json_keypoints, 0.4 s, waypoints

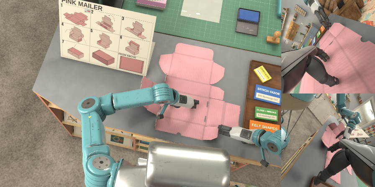R 375 -223 42, 21 2 -98, 18 98 6, 96, tips 16 -12 123, 22 101 126, 4 106 125. L 471 5 18, 22 2 -98, -18 98 -2, 71, tips 14 -3 124, 21 -89 125, 4 -89 125. Base. Camera -19 97 1283, 37 8 -93, 22 -97 1
{"right": {"points": [349.1, -226.2, 158.9, 364.6, -280.3, 38.1, 385.0, -166.3, 45.4], "thumb": [15.6, -11.9, 123.1], "index": [21.8, 100.7, 125.9], "middle": [4.1, 106.2, 125.2]}, "left": {"points": [444.9, 2.4, 134.6, 463.0, 49.7, 16.6, 479.4, -40.2, 18.5], "thumb": [14.0, -2.8, 124.2], "index": [21.3, -89.3, 125.0], "middle": [4.4, -89.2, 125.2]}, "base": [0.0, 0.0, 0.000]}

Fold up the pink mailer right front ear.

{"right": {"points": [352.3, -187.1, 172.9, 367.0, -243.6, 53.1, 387.2, -129.5, 57.8], "thumb": [15.9, -12.1, 122.8], "index": [22.7, 117.8, 117.9], "middle": [4.1, 106.5, 124.6]}, "left": {"points": [446.6, 6.2, 118.6, 464.9, 44.8, 0.1, 478.7, -30.4, 2.4], "thumb": [21.0, -10.9, 125.2], "index": [22.1, -90.9, 124.8], "middle": [4.4, -89.0, 125.2]}, "base": [-0.1, 0.2, 0.000]}
